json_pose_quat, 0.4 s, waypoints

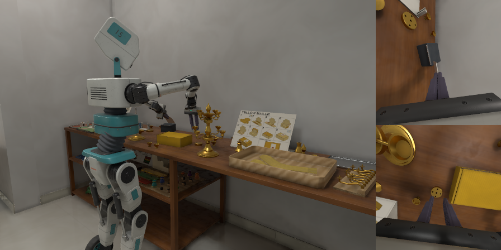R 609 -182 141, 24 2 -97, -8 100 0, 30. L 768 261 168, 84 27 -48, 46 13 88, 0. Base. Camera -832 -1287 483, 76 62 -17, 63 -78 0
{"right": {"position": [0.609, -0.182, 0.141], "rotation": [0.123, -0.042, 0.992, 0.006], "gripper": 0.030}, "left": {"position": [0.768, 0.261, 0.168], "rotation": [0.299, 0.512, 0.690, 0.415], "gripper": 0.000}, "base": [0.000, 0.000, 0.000]}

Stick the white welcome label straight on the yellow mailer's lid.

{"left": {"position": [0.686, 0.134, 0.173], "rotation": [0.324, 0.536, 0.662, 0.411], "gripper": 0.001}}
